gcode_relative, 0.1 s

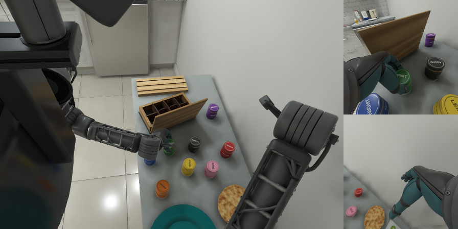R 630 -19 484, 5 9 -99, 97 25 7, 96, tips 15 -12 123, 21 106 124, 4 106 125, -13 107 122. L 391 250 75, 42 -2 -91, -6 -100 -1, 48, tips 15 -15 124, 24 -77 125, 6 -77 126, -10 -41 59. Base. Camera 254 -237 943, 16 60 -79, 98 -15 8

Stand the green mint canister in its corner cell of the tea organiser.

T2 G91 G1 X1.2 Y0.0 Z16.8 A0.0 B0.0 C0.0 S33.1
